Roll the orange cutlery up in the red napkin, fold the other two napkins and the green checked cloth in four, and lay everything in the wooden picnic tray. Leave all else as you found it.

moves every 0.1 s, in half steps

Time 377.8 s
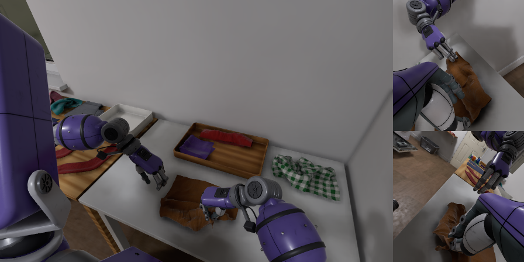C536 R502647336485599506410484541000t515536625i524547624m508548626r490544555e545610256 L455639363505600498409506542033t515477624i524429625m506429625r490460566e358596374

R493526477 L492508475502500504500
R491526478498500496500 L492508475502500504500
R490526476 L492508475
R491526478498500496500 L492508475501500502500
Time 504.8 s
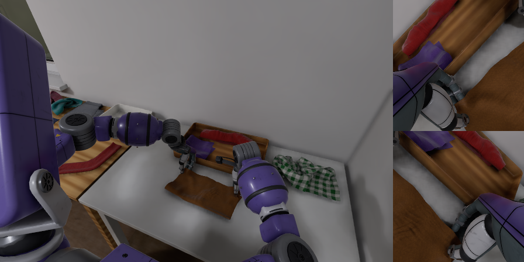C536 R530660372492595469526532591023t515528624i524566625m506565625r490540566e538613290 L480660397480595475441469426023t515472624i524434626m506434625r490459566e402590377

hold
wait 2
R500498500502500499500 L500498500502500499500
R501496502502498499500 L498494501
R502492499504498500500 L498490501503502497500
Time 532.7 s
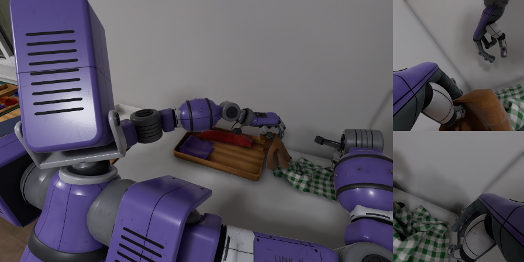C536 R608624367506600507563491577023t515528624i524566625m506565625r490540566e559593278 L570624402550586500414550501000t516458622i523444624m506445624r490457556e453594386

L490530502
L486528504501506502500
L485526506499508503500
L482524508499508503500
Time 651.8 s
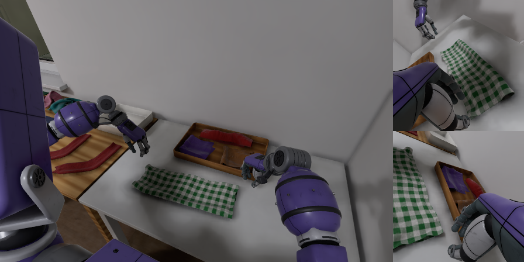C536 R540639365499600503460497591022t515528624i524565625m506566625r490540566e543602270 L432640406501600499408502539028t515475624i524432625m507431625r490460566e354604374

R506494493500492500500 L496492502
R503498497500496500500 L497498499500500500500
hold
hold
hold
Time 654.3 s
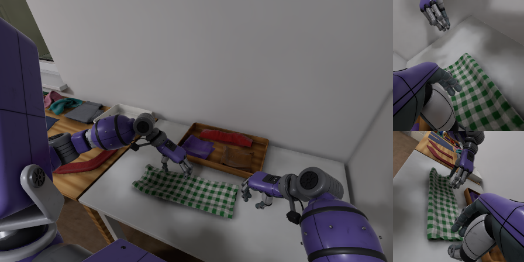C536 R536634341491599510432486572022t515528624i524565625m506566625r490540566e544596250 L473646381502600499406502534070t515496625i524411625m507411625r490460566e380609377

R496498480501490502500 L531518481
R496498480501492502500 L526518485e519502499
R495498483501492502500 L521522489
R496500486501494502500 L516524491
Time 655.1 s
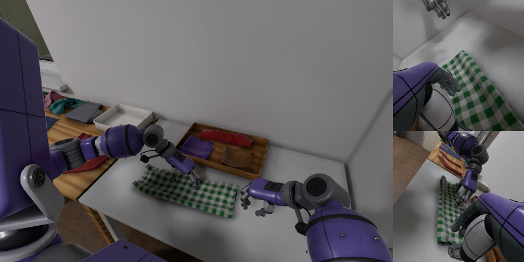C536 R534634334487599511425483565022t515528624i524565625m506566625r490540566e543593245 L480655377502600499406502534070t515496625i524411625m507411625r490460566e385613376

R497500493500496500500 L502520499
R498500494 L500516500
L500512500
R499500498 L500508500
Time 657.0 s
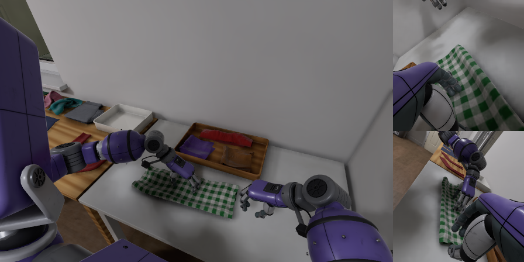C536 R533634333487599511424483563022t515528624i524565625m506566625r490540566e543593244 L480662377502600499406502534070t515496625i524411625m507411625r490460566e385616374

L500504500
L500506500
L500508500
L500508500
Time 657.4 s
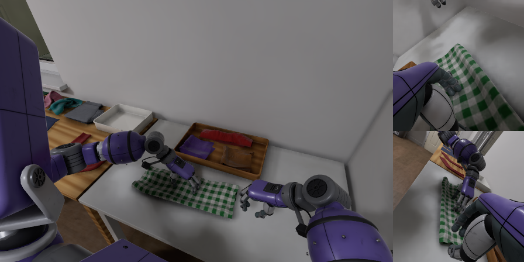C536 R533634333487599511424483563022t515528624i524565625m506566625r490540566e543593244 L480663377502600499406502534070t515496625i524411625m507411625r490460566e385617374

L500506500
hold
Lt500499500
hold
Lm499499500
Lt500497500i500502500m500503500
Lt500495500i500505500m500505500
hold
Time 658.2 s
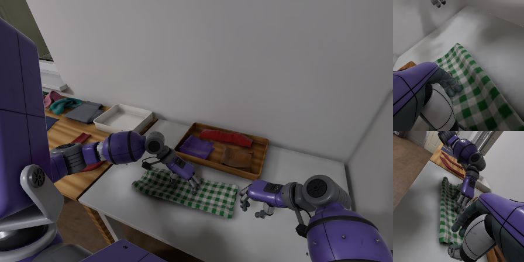C536 R533634333487599511424483563022t515528624i524565625m506566625r490540566e543593244 L480663377501600499406501534066t515495624i524414625m506414625r490460566e385617374

Lt500494500i500505500m500505500
Li500505500m500505500
Lt500494500i500505500m500505500
Lt500494500i500505500m500505500
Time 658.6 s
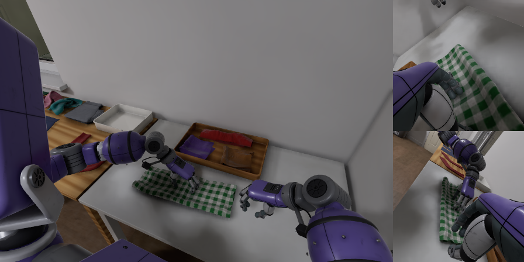C536 R533634333487599511424483563022t515528624i524565625m506566625r490540566e543593244 L480663377501600499406502534059t515493624i524419625m506419625r490460566e385617374

Lt500494500i500505500m500505500
Lt500494500i500505500m500505500
Lt501494500i500505500m500505500
L500506500t501494500i500505500m500505500
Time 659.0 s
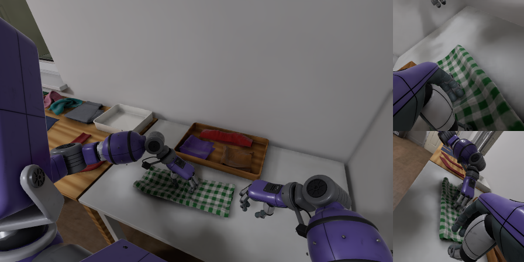C536 R533634333487599511424483563022t515528624i524565625m506566625r490540566e543593244 L480663377502600499406502534048t515488624i524425626m506426625r490460566e385617374

Li500505500m500505500
Lt500494500i500506500m500505500
Li500506500m500505500
Lt500494500i500506500m500505500
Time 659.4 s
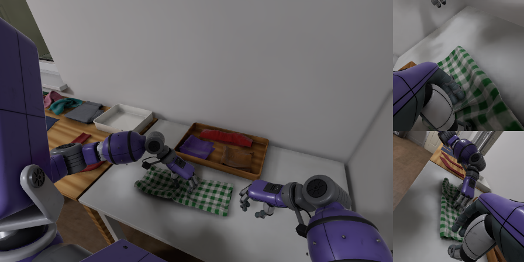C536 R533634333487599511424483563022t515528624i524565625m506566625r490540566e543593244 L480663377502600499406502534038t514485624i524431626m506432625r490460566e385617374

Li500506500m500505500
Lt501495500i500506500m500505500
Lt501495500i500507499m500505500
Lt500494500i500507499m500505500
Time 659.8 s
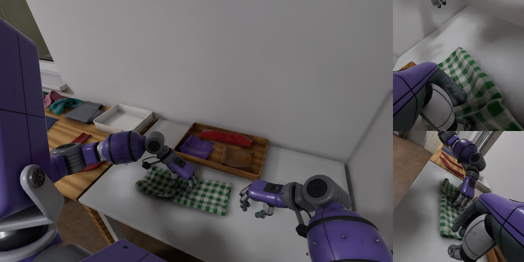C536 R533634333487599511424483563022t515528624i524565625m506566625r490540566e543593244 L480663377502600499406502534028t515481624i524438625m506438625r490460566e386617374

Lt500494500i500506500m500505500
Lt500494500i500505500m500505500
Lt501494500i500505500m500505500
Lt501494500i500506500m500505500
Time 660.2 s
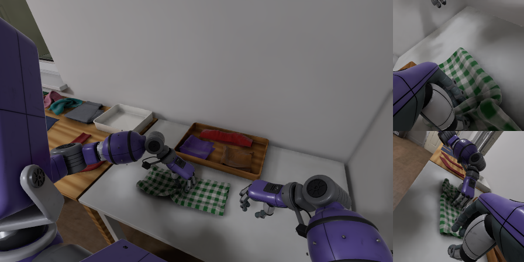C536 R533634333487599511424483563022t515528624i524565625m506566625r490540566e543593244 L480663377502600499406502534017t515476625i524444626m507445625r490460566e385617374

Lt500493500i500506500m500505500
Lt500493500i499507499m500505500
Lt500493500i499507499m500506500
Lt501492500m500505500
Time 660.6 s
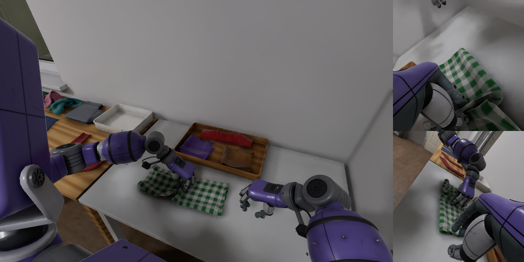C536 R533634333487599511424483563022t515528624i524565625m506566625r490540566e543593244 L480663377502600499406502534006t514472625i524451625m507450626r490460566e386617374

Lt501493499i499503499m499503499
Lt502485496i498506498m499506497r500500498
Lt502478493i497509496m499510494r500500497
Lt503477493i497510496r500500497
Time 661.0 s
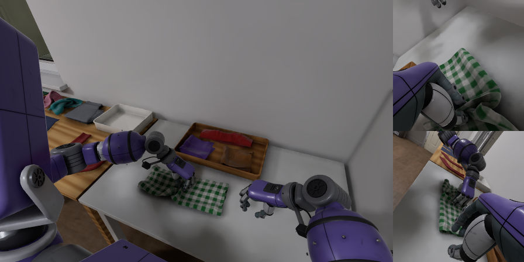C536 R533634333487599511424483563022t515528624i524565625m506566625r490540566e543593244 L480663377502600499406502534003t514469625i524452625m508451626r490460564e386617374

Lr500500497
Lm497510495r500500497
Lr500500497
Lr500499497
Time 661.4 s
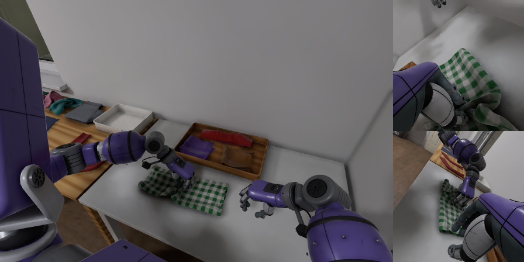C536 R533634333487599511424483563022t515528624i524565625m506566625r490540566e543593244 L480663377502600499406502534003t515470625i524453625m508451626r490459560e386617374

Lr500499497
Lr500499497
Lr500499498
hold
Lr500499499
Lr500499499
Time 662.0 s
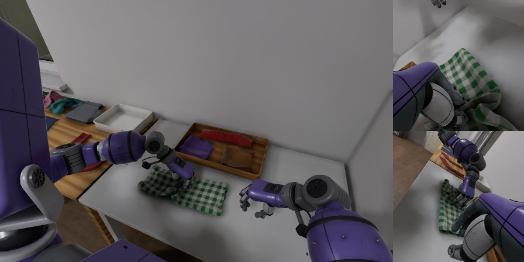C536 R533634333487599511424483563022t515528624i524565625m506566625r490540566e543593244 L480663377502600499406502534003t515470625i524453625m508451626r490457556e385617374

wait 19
L498506501
L498504501
L497500499
L499496498m497511495
L500488500
L500484500
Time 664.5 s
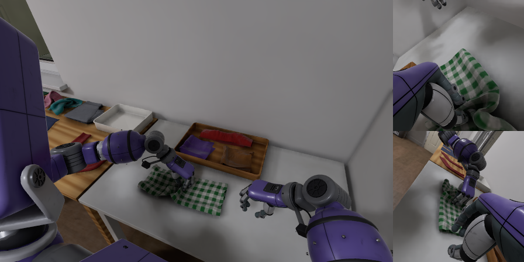C536 R533634333487599511424483563022t515528624i524565625m506566625r490540566e543593244 L480662377501600499406502534003t515470625i524453625m509451627r490457556e385616374

L500482500
L500480500t502477493
L500478500
L500478500
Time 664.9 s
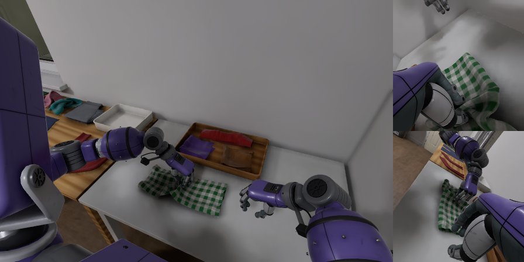C536 R533634333487599511424483563022t515528624i524565625m506566625r490540566e543593244 L480658377502600499406502534003t515470625i524453625m509451627r490457556e385615375

L500474500499500498500
L500470500
L500466500e499480507
L500466500499500498500e497478508
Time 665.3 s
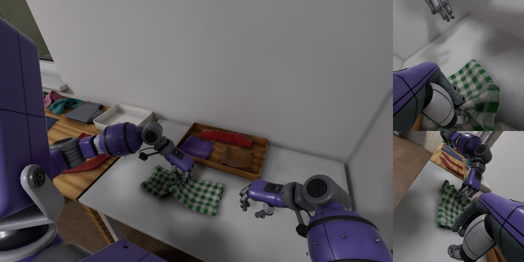C536 R533634333487599511424483563022t515528624i524565625m506566625r490540566e543593244 L480651377503600499406503534003t515469625i524453625m509451627r490457556e385612376

L500464500
L500464500499502498500
L500462500499502498500
L500462500
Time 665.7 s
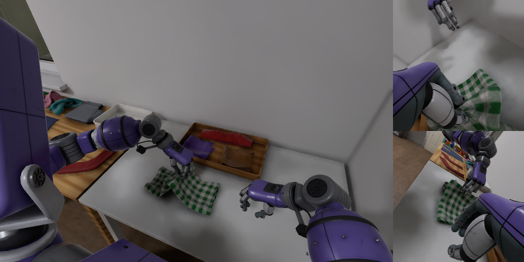C536 R533634333487599511424483563022t515528624i524565625m506566625r490540566e543593244 L480643377504600499406504534003t515469625i524453625m509451627r490457556e385608377

L500464500499500498500
L502464499
L503464501499500498500
L500466500499502498500
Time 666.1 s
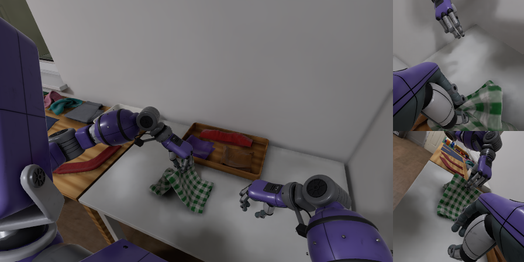C536 R533634333487599511424483563022t515528624i524565625m506566625r490540566e543593244 L480636377505600498406506534003t515469625i524453625m509451627r490457556e385605378

L500464500498502496500
L502462499
L502464499498500496500
L504464498498502494500
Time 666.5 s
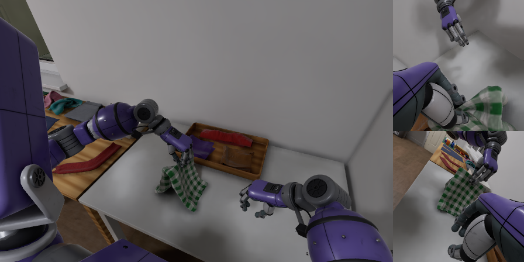C536 R533634333487599511424483563022t515528624i524565625m506566625r490540566e543593244 L481628377508600497407508535003t515469625i524453625m509450627r490457556e386602379

L504464498497502493500
L503464497497502493500
L503464497497502493500e497486503
L503464497497502493500
